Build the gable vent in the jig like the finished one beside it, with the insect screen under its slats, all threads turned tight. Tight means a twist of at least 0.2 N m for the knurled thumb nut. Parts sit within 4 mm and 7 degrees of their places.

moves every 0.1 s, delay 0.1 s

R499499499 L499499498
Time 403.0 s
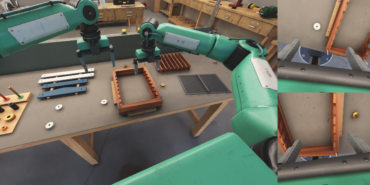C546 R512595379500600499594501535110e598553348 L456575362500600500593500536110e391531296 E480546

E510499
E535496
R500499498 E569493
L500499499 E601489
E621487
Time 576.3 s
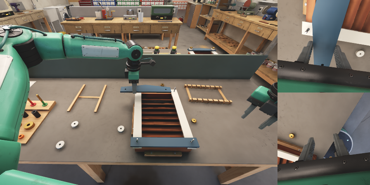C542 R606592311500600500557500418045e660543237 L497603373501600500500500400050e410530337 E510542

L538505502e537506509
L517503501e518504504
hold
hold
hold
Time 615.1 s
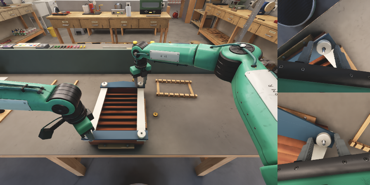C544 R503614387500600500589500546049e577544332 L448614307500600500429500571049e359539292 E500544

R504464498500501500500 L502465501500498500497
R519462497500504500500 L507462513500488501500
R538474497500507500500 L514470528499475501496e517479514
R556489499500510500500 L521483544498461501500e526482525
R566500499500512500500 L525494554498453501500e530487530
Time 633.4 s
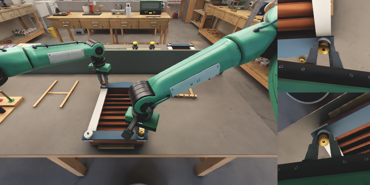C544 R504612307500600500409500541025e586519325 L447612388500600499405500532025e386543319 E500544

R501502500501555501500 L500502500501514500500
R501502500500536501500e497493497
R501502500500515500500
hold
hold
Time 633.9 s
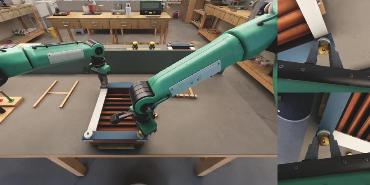C544 R504612306500600500450500587025e584514323 L447612388500600500414500551025e386543319 E500544

R501502500500500500512 L501502500500500500511
hold
L501500500
R500499499501500500500
R500499498501496500500 L501498498501496500500
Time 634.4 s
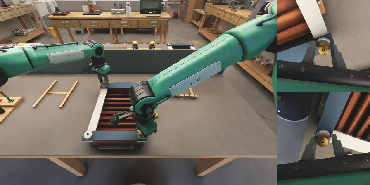C544 R504612306500600500450501587037e584514322 L447613387500600499414500551036e386543318 E500544

R500499497500475500500 L501499498500475500500
R500499497500453499500 L501499499500453500500e504497502
R500499498500441499500 L501499499500441500500
R500500499500438499500 L501498499500438500500e504496502
R501500499500438499500 L500499498500437500500
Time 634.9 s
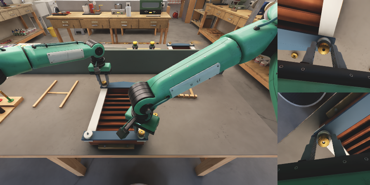C544 R504612306501600500407501536037e585517323 L447612387500600500401500486036e386542318 E500544

R501499499500438499500 L500499499500438500500e504496502
R501499499499438499500 L500499499500438500500
R500500499500438500500e504511503 L501498499500438500500e506493501
R500500499500438500500 L501499499500438500500
R501499499500438499500 L500499499499438500500e506493502
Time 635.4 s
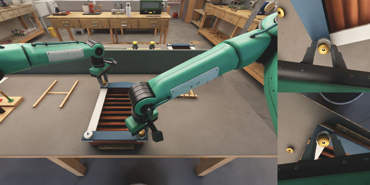C544 R504612306500600500427500432037e588524325 L447612387500600500469500405036e387539318 E500544

R501499499500438499500 L500499499499438499500
R500500499500439499500 L500498499500438500500
R501500499500438499500e503509502 L501499498500437500500e504495501
R500499499500438499500 L501499499500438500500
R500499498500438499500 L500498499500438500500e506493502
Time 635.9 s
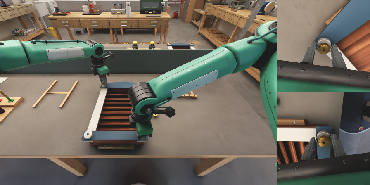C544 R504612306500600500529500404037e589528326 L447612387500600500573500431036e388536318 E500544

R501500499499439499500 L500498499500439500500
R501500499499438499500e503508501 L501499499500438500500e506492501
R501499499500438499500 L501500499500438500500
R500499499500438499500 L500498499500438499500e506491501
R500499499500438499500 L500498498500438499500
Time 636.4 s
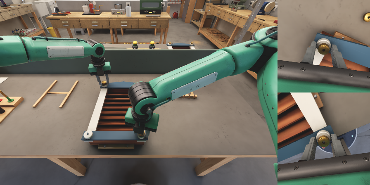C544 R504612306500600500599500484037e590532327 L447612387500600500594500534036e390531318 E500544

R500500499500438499500 L500498499500438500500e507491501
R501500498500439499500 L501499499500438500500
R501499499500438499500e503506500 L501499499500438500500e502501502
R501499499499438499500 L501499499500438500500
R500499499499438499500 L499499499500438500500
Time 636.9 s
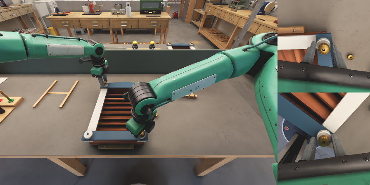C544 R504612306500600500557500582037e590536328 L447612387500600500510500600036e391527318 E500544

R500499499500442499500e502505500 L500498499500442499500e507492502
R501499499501462500500 L500498499500462500500
L501498499
R501500499500498500500 L501499499500498500500
hold
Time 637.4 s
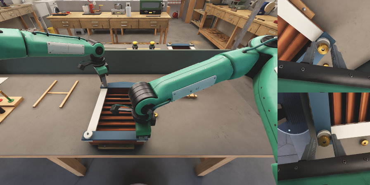C544 R504612306500600500494500600037e591538328 L447612387500600500446500584036e393525318 E500544

hold
R500499499500500500464 L500499499501500500464
hold
hold
hold
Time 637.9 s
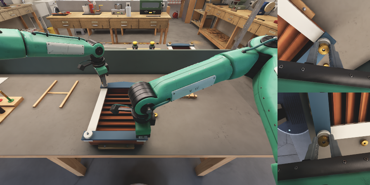C544 R504612306500600500494500600025e591538328 L447612387500600500446500584025e393525318 E500544

R501499498500504500500 L500499500500504500500
R501499498500525500500 L500499499500525500500
R501499498500548501500e501497499 L500499499500548501500
R501499498500560501500 L500499499500560501500e498512503
R501499498500562501500 L501499499500562500500
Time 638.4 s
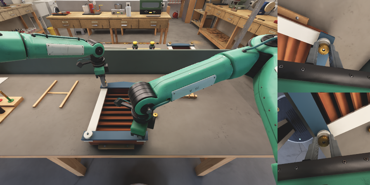C544 R504612306500600500539500592024e591537328 L447612387500600500488500599024e391527318 E500544

R501499499500562501500e499494499 L501499499500562500500e497512501
R501499499501563501500 L501499499501562500500
R501499499501563501500 L501499498500562500500e498511502
R501499499501562501500e501495499 L501499498500562500500
R501499499500562501500 L501499498500562500500e499507501
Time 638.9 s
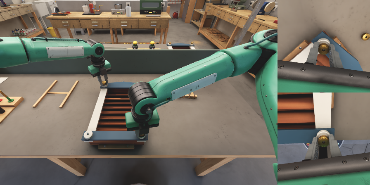C544 R504612306501600500600499505024e590534327 L447612387500600500584500554024e389532318 E500544

R500499499501562502500 L501499498500562500500
R500499499501562502500e500493498 L501499498500562500500e499510502
R500499499501562501500 L501499498500563500500
R500499499501562501500e499492498 L501499498501563500500e500508502
R501499499501562502500 L501499499501562500500
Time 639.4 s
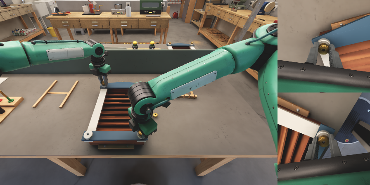C544 R504612306501600500548499412024e589530327 L447612387500600500585500448024e387536318 E500544

R501499499501562502500e500492498 L501499499501562500500e502507501
R501499499501562501500 L500499499500562500500
R501499499501562501500 L500499499501562500500e500508502
R501499499501562501500e497490497 L500499499501562500500
R501499499501562501500 L500499500501562500500
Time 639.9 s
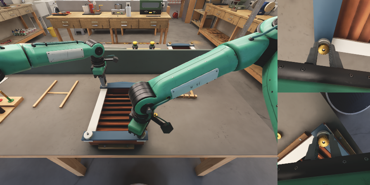C544 R504612306500600500442500418024e588526326 L447612387500600499490500401024e386540318 E500544

R501499498500562500500 L500499500501562500500e501507502
R501499498500563501500 L500499500501562500500
R501499498500562501500e496489497 L501499500501562500500e502504501
R501499498500562501500 L501499501501562500500
R501499498500562501500 L501499501501562500500e501505501
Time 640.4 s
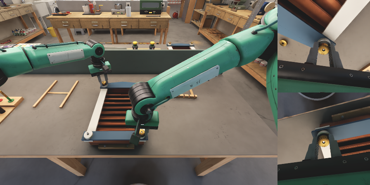C544 R504612306500600500404500527024e586519324 L447612387500600499403499476024e386543319 E500544

R501499499500563501500 L501499500501562499500
R501499499501558501500e496488495 L501499500501558499500e500504501
R501499499501537501500 L501499500501538499500
R500499499501514501500
hold
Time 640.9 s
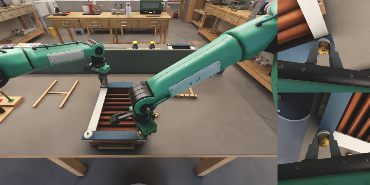C544 R504612306501600500451501587024e584515323 L447612387500600500414500551024e386544319 E500544

hold
R501499499501500501512 L501499500500500500512
hold
hold
R500499499500500500500
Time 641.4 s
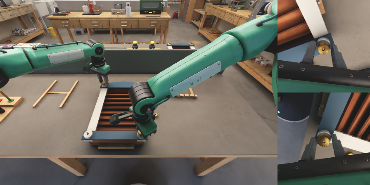C544 R504612306500600500451500587036e584514322 L447612387500600499414500551036e386544319 E500544

R500499499500496500500 L501499498501496500500
R500499499500475499500 L501499498501475500500
R501499499500452499500 L501499499500452500500e503496501
R501500499500441499500 L500499499499440500500
R501500499500438499500e507512505 L501498499500438500500
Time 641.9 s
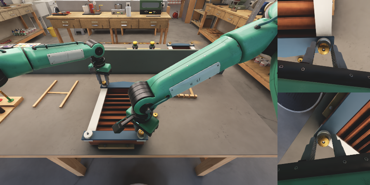C544 R504612306501600500418500557036e585516323 L447612387500600500400500508036e386544318 E500544

R500499499500438500500 L501499499500439500500
R501499499500438499500 L500498499500438500500e504496502
R501500498500438499500 L500499499500438500500
R500499499500438499500e503510503 L501498499500438500500e504495502
R500500499500437499500 L501499498500438500500
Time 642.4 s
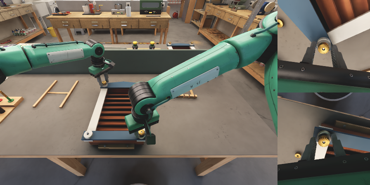C544 R504612306500600500413500451036e587523325 L447612387500600500449500414036e386541318 E500544

R501499499500438499500 L501499499500438500500e504494501
R501499498499439499500 L500499499500438500500
R501499499499438499500e504509502 L500498500500438500500e504495502
R501500499500437499500 L500499499500438500500
R500500499500437500500 L501499499500438499500e504494501
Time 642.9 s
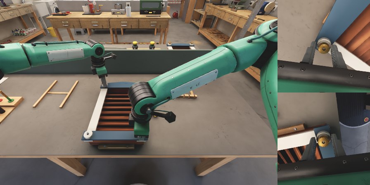C544 R504612306501600500506500400036e589528326 L447612387500600500555500416036e387539318 E500544

R500499499500438500500 L501499498500438499500
R501499499500438499500e503507501 L500498499500438500500e505493501
R501499499500438499500 L500499499499438500500
R500499499500438499500 L500498499500438500500e506494502
R500499499500438499500 L501498499500438500500
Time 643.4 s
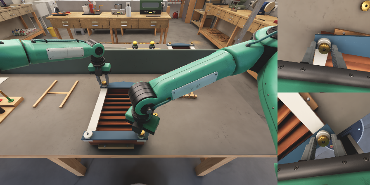C544 R504612306500600500593500463036e590532327 L447612387500600500599500513036e388535318 E500544

R501500499500438499500e502507501 L501498499500438499500e505492501
R501500499500438499500 L500499499500438499500
R500499499500438499500 L500499499500438500500e506492501
R500499499500437499500 L501499498500438500500
R501499499500437499500 L501498499500438500500e508490501
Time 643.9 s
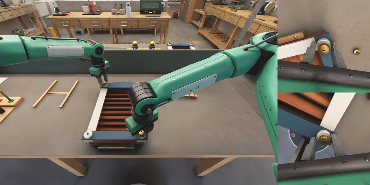C544 R504612306500600500574500567036e591535328 L447612387500600500532500595036e390530318 E500544

R501500499500438499500 L501498499500438500500
R501499499500442499500e500504500 L500499499500442500500
R500499499500463499500 L500499499500463500500
L500499499500485500500
R500499499500498500500
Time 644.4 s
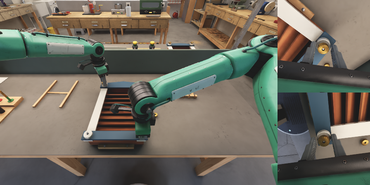C544 R504612306500600500494500600036e591537328 L447612387500600500447500585036e392526318 E500544

hold
hold
R501500499500500500464 L501499499500500500464
hold
hold
hold
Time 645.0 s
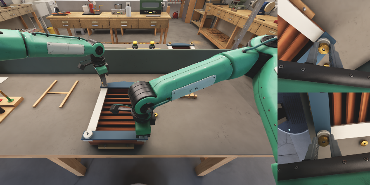C544 R504612306500600500494500600025e591538328 L447612387500600499446500584025e392526318 E500544

R501499498500504500500 L500499499501505500500
R501499498500525501500 L500499499501525500500e500504502
R501499498500548501500 L500499499500547500500
R501499498501560501500e500495499 L500499499500559500500e497511502
R501499499501562500500 L500499499501562500500
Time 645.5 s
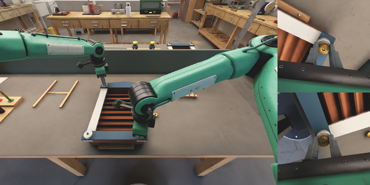C544 R504612306500600500527500596024e591537328 L447612387500600500478500598024e391527318 E500544

R501499499500563501500e499493499 L500499499501563500500e498511502
R501499499500563501500 L501499499501563500500
R501499499500562501500 L501499498501562501500e498510502
R501499499500562501500 L501499498501562501500
R501499499501563501500e499493499 L501499498500562500500e499509501
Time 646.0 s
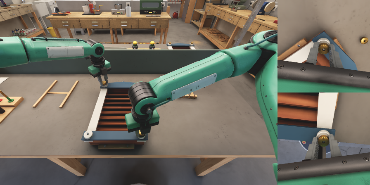C544 R504612306500600500598500518024e590534328 L447612387500600500578500563024e389532318 E500544

R500499499501562501500 L501499498500562500500
R500499499501563501500e499493498 L501499499500562500500e500508503
R500499499501563502500 L501499499500562500500
R500499499501562502500e500493498 L501499499500562500500e501508502
R501499499501562502500 L501499499500562500500
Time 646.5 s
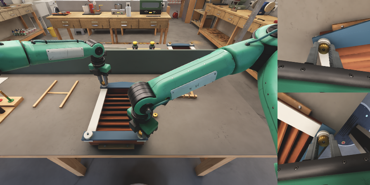C544 R504612306501600500558499418024e589530327 L447612387500600500590500457024e387537318 E500544

R501499499501562501500e499492498 L501499499501562500500e501507502
R501499499501562501500 L500499499501562500500
R501499498501562501500e498491498 L500499499501563500500e501507502
R501499498501562501500 L500499499501562500500
R501499498501563501500e497490497 L500499499501562500500e501506502
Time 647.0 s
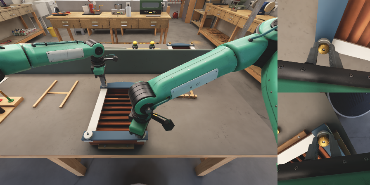C544 R504612306500600500452500412024e588526326 L447612387500600499501499400024e386540318 E500544

R501499498500563501500 L501499500501562500500
R501499498500562501500e497490497 L501499500501562500500e502505502
R501499498500562501500 L501499500501562500500
R500499498500562501500e496489497 L501499500501563500500e501505501
R500499498500562501500 L501499500501563500500
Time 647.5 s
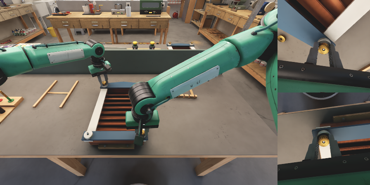C544 R504612306500600500400500505024e587521324 L447612387500600499411499455024e386543319 E500544

R501499499500563501500 L501499500501563499500e500506501
R501499499500559501500 L501499500501558499500
R501499499501537501500 L501499500501537499500
R501499499501515501500 L501499499501515500500
hold
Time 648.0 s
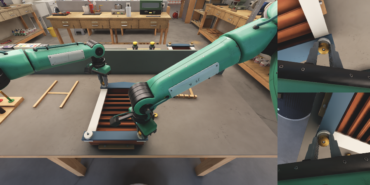C544 R504613306501600500449501586024e585516323 L447613387500600499413500550024e385546319 E500544

hold
R501499499500499500512 L501499499500500500512
hold
R500499499501500501500
hold
